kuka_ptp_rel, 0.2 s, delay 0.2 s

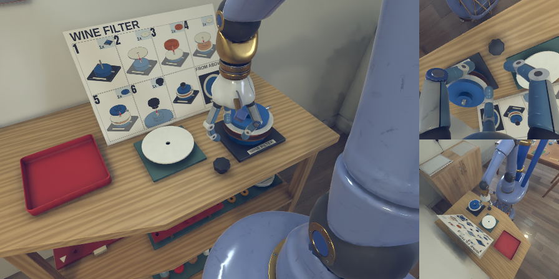R joints 25 6 8 128 -1 46 -41, 378 -101 115, 1 0 -100, 91 42 1, 58, tips 0 -37 147, 32 18 146, -32 18 146. Torso joints 453. Base. Camera 64 228 526, 54 -46 -70, -65 -76 0

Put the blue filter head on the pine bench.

PTP_REL {A1 2.59, A2 3.41, A3 -1.65, A4 -6.69, A5 0.16, A6 3.30, A7 -4.38}
GRIP(58.1)
